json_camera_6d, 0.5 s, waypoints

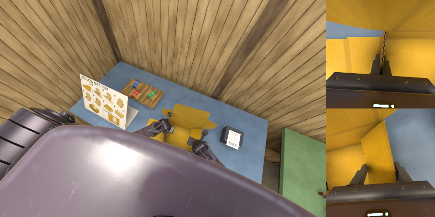R 219 226 814, 14 9 99, 90 41 -16, 66. L 32 157 897, 10 27 96, 92 35 -20, 3. Base. Camera 878, 0 -48 -88
{"right": {"position": [0.219, 0.226, 0.814], "rotation": [0.422, -0.906, 0.027, 0.896, 0.412, -0.163], "gripper": 0.066}, "left": {"position": [0.032, 0.157, 0.897], "rotation": [0.386, -0.899, 0.208, 0.917, 0.348, -0.197], "gripper": 0.003}, "base": [0.000, 0.000, 0.000]}

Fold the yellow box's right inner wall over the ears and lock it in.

{"right": {"position": [0.225, 0.225, 0.816], "rotation": [0.344, -0.939, 0.031, 0.926, 0.333, -0.180], "gripper": 0.055}, "left": {"position": [0.030, 0.161, 0.902], "rotation": [0.392, -0.894, 0.218, 0.915, 0.354, -0.193], "gripper": 0.000}, "base": [0.000, 0.000, 0.001]}
